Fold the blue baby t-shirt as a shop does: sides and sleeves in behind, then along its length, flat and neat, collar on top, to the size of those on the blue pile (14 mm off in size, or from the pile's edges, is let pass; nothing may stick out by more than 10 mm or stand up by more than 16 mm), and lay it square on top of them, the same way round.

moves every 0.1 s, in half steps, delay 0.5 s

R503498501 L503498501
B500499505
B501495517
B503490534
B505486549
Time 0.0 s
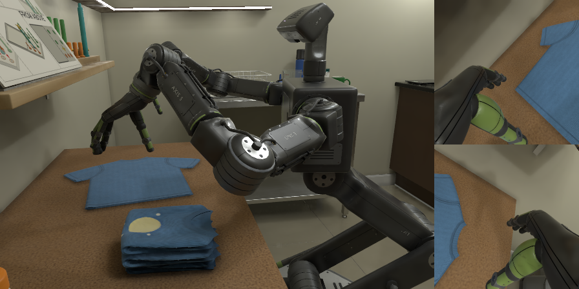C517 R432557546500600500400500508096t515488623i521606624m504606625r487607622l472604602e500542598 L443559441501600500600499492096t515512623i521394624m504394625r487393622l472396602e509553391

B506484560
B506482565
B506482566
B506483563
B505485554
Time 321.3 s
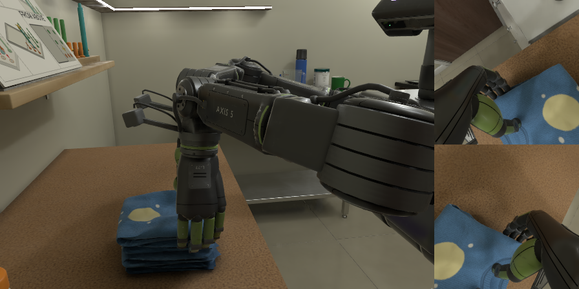C517 R479575408497586449488550586054t515513625i521581626m504582625r488582622l472583609e515523479 L482576379483586548488450586051t515486624i521421625m504419625r487420621l472418609e533524319

R504498489496500500500m500494500 L500500509m500507500
Rm500493500r500496499 Lm500508499r500503500
Ri500497499m500492499 Lm500509499
Ri500496499m500491499r500495499 Lm500510499r500504500
Rm500490499 Lm500511499
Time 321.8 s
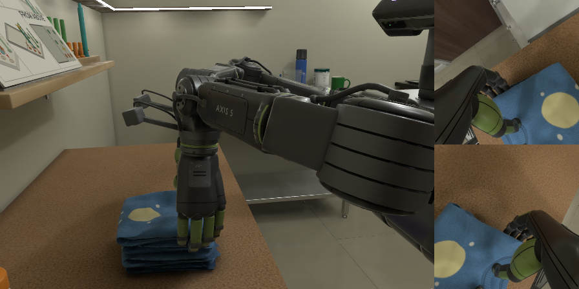C517 R479574407497586449488551586056t515513625i521582626m504585626r487583622l472583609e514523478 L482575380483586548488449585053t515486624i521421625m504416626r487418622l472418609e532524319

Rm500490499r500496500 Lm500511499
Ri501498500m500489499r500496500 Lm500512499r500504500
Rm500489499 Lm500512498
Rm500489499 Lm500513498r500504500
R503498492m500489499 Lm500513498r501504500
R504498494m500488499r500497500 Lm500514498
R503498496i499499501m500488498 L503500505m500514497r501504499
R504496498 L502498504m500514497
R502496499i499501500 L502498504m500514497
R503496501m501495499r500500501 L503496501r499499500
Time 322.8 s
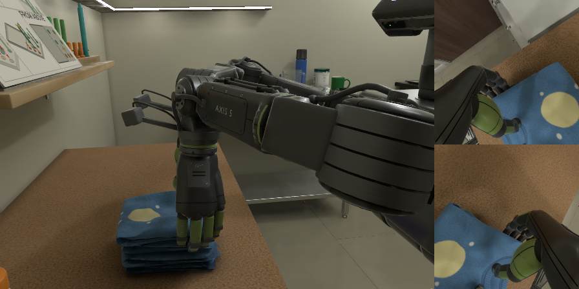C517 R479574407497585448488551585054t515513625i522580625m504583626r487581621l472583609e514523478 L482576379483586548488450586052t515486624i521421625m504418626r487420622l472418609e532524319

R502496504m500506501r500502500 Lm500494501r499497501
R503494501m500509501r500503500 L503494496m500490502
R502492499m500508501 L502492499501500502500m500490502
R501492497 L502492504
R503496496
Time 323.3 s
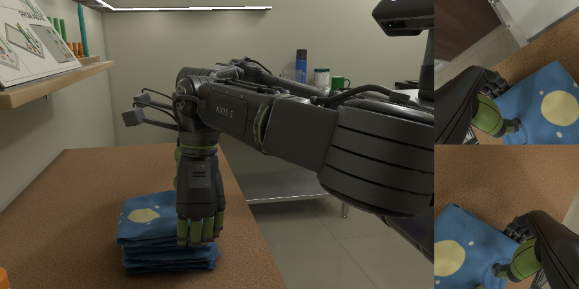C517 R479574407497585447488552584048t515513625i521580625m504571624r487579621l472583609e515523479 L482576380483585549488449585045t515486624i521421625m504432623r488423621l472418609e533525318

R503498496 L502496504
R503498496e502494495 L500496504
R502498495 L501498506502500499500e500496504
R502498495498500501500
R503498496 L502498504503500501500
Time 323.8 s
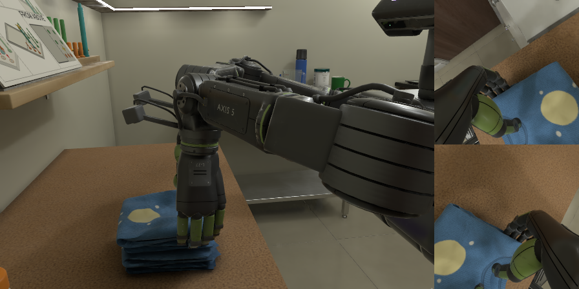C517 R479573407497585447488552584053t515513625i521580625m504581625r487581621l472583609e515523479 L482575380483585550488448585050t515486624i521421625m504421625r487420622l472418609e533524318

R503498496 L502498504
R503498496497500499500
L501498502
R502498499500500500500
hold
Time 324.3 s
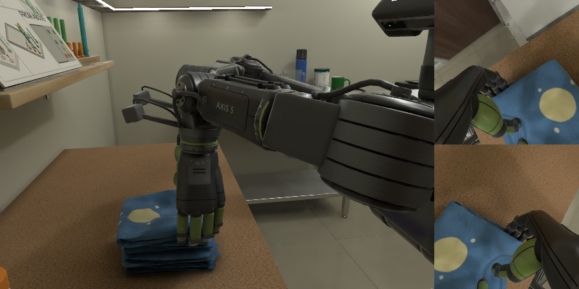C517 R479573406497584446488553584053t515513625i521580625m504581625r487581621l472583609e515522478 L482574381483585551488447584050t515486624i521421625m504421625r487420622l472418609e533523319

hold
hold
R502498504 L503498496
R501498506 L504498494
R502498508503500501500 L504498494498500501500
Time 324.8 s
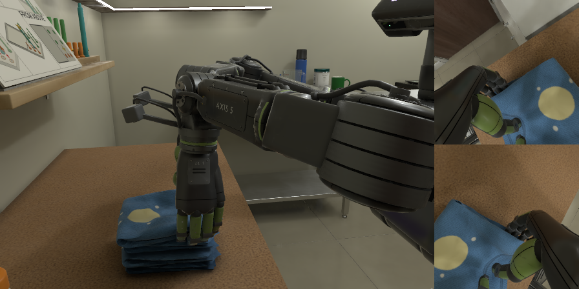C517 R479573405497584446488554584053t515513625i521580625m504581625r487581621l472583609e515522478 L482574381483584551488447584050t515486624i521421625m504421625r487420622l472418609e533524319

R502498508 L502498495
R502498508 L501498493497500499500
R500498509503500501500 L503498492497500499500
R500498509 L503498492
R502498508503500501500 L503498492498500501500
R502498508 L503498492
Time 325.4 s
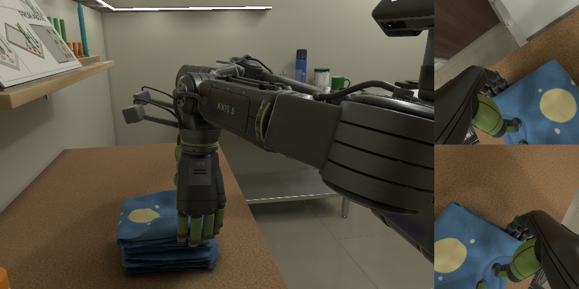C517 R479573406497585447488553584053t515513625i521580625m504581625r487581621l472583609e515522478 L482574380482584551488447584050t515486624i521421625m504421625r487420622l472418609e533524318

R500498509503500501500 L503496492497500499500
R500498509 L503498492496500500500
R502498508502500499500 L504498494
R502498508502500499500 L504498494
R501496506503500501500 L504498494497500499500
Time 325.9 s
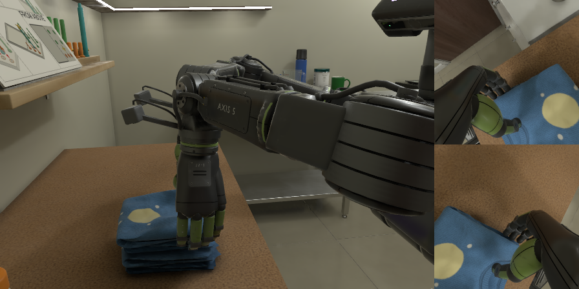C517 R479573409497586448488551585053t515513625i521580625m504581625r487581621l472583609e515522480 L482574378483585549488449585050t515486624i521421625m504421625r487420622l472418609e534523317

R501498506 L504498494
R501498506 L502498495
hold
L502498499
hold
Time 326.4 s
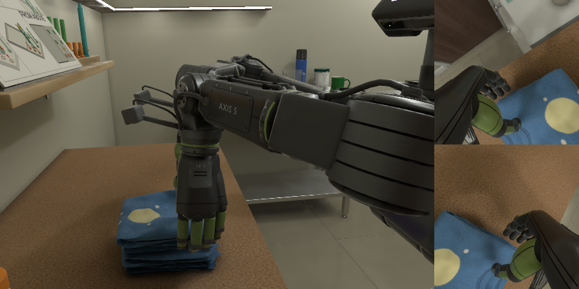C517 R479573411497587450488549586053t515513625i521580625m504581625r487581621l472583609e516522480 L483575376483587547488451586050t515486624i521421625m504421625r487420622l472418609e534523317

hold
R501488506t500488500i500512500m500512500r500512500l501507500 L503492496t500511500i500488500m500488500r500488500l501492499
R502480513502498499500t500479500i500524500m500523500r500521500l500516496 L504484494t500523500i500477500m500478501r500478500l500482495
R502472519502496499500t500479499i500522499m500522500r500523500l500516494 L505478491500502500500t500524499m500477500r500479500l500482494
R502468523500494500500t500486498m500514500l499512494 L506478488m500484499l500488495
R503464530500494500500i500503499 L507474488498504501500i500495498r500493499
R504462536500494500500l499506497 L508472489498506501500l500497498
